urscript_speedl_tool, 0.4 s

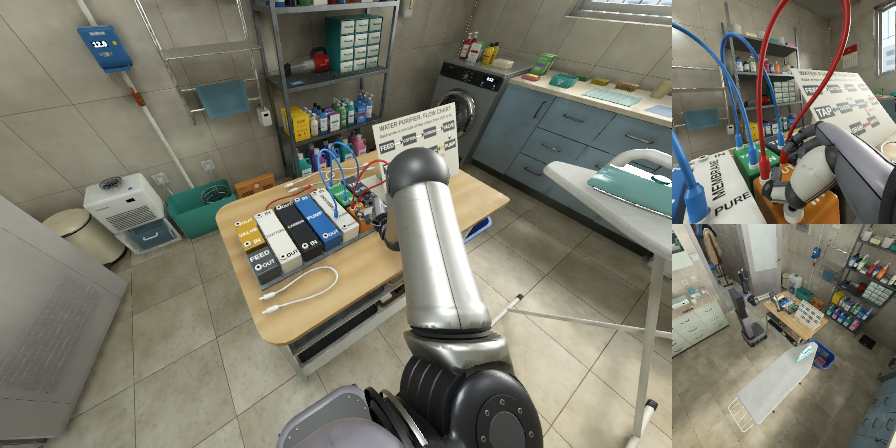R 75 516 554, -72 44 54, 44 -31 84, 14, tips 14 21 90, 14 58 92, 6 37 62, -8 34 55. Base. Head -28 48. Camera 1373, 0 74 67, 100 0 0

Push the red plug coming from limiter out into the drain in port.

speedl(in_tool([-0.001, 0.003, -0.035, 0.00, 0.00, 0.00]), a=5)
rq_move(213)
set_thumb([0.000, 0.000, 0.000])
set_index([0.000, 0.000, 0.000])
set_middle([0.000, 0.000, 0.000])
set_ring([0.000, 0.000, 0.000])
set_base([0.000, 0.000, 0.000])
set_head([0.00, 0.00])
